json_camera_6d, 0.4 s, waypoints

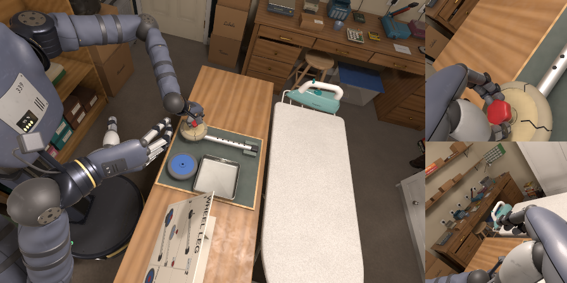R -158 -41 482, 2 -66 75, 100 6 2, 96, tips 15 -12 123, 21 106 124, 4 106 125, -13 107 122, -28 104 102. L -80 -81 974, -11 55 83, -61 62 -49, 29, tips 15 -26 124, 24 -69 125, 6 -70 125, -10 -41 58, -21 -41 53. Camera 888, 11 -54 -83
{"right": {"position": [-0.158, -0.041, 0.482], "rotation": [0.057, -0.750, -0.659, 0.998, 0.059, 0.019], "gripper": 0.096, "thumb": [0.015, -0.012, 0.123], "index": [0.021, 0.106, 0.124], "middle": [0.004, 0.106, 0.125], "ring": [-0.013, 0.107, 0.122], "little": [-0.028, 0.104, 0.102]}, "left": {"position": [-0.080, -0.081, 0.974], "rotation": [0.781, 0.565, -0.267, -0.614, 0.617, -0.492], "gripper": 0.029, "thumb": [0.015, -0.026, 0.124], "index": [0.024, -0.069, 0.125], "middle": [0.006, -0.070, 0.125], "ring": [-0.010, -0.041, 0.058], "little": [-0.021, -0.041, 0.053]}}

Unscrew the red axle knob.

{"right": {"position": [-0.157, -0.041, 0.482], "rotation": [0.057, -0.750, -0.659, 0.998, 0.059, 0.019], "gripper": 0.096, "thumb": [0.015, -0.012, 0.123], "index": [0.021, 0.106, 0.124], "middle": [0.004, 0.106, 0.125], "ring": [-0.013, 0.107, 0.122], "little": [-0.028, 0.104, 0.102]}, "left": {"position": [-0.079, -0.081, 0.975], "rotation": [0.988, -0.027, 0.154, 0.106, 0.840, -0.532], "gripper": 0.014, "thumb": [0.018, -0.051, 0.115], "index": [0.022, -0.054, 0.121], "middle": [0.006, -0.055, 0.120], "ring": [-0.010, -0.042, 0.057], "little": [-0.021, -0.041, 0.052]}}
